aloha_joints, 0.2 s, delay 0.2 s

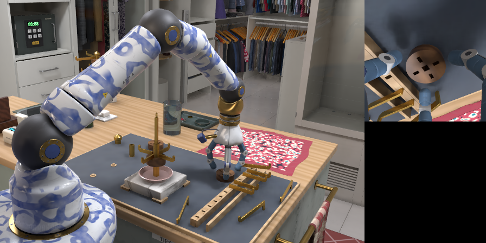R joints 19 48 7 82 -6 51 -40, 591 -141 45, 1 1 -100, 88 48 1, 66, tips 0 -41 147, 35 21 146, -36 21 147. Torso joints 592. Base. Camera -376 -604 572, 79 51 -34, 55 -83 3
[0.339, 0.833, 0.118, 1.424, -0.103, 0.882, -0.700, 0.47, 0.000, -0.041, 0.147, 0.035, 0.021, 0.146, -0.036, 0.021, 0.147, 0.592, 0.000, 0.000, 0.000]

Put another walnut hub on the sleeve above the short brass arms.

[0.338, 0.853, 0.116, 1.426, -0.105, 0.858, -0.698, 0.47, 0.000, -0.041, 0.147, 0.035, 0.021, 0.146, -0.036, 0.021, 0.147, 0.592, 0.000, 0.000, 0.000]
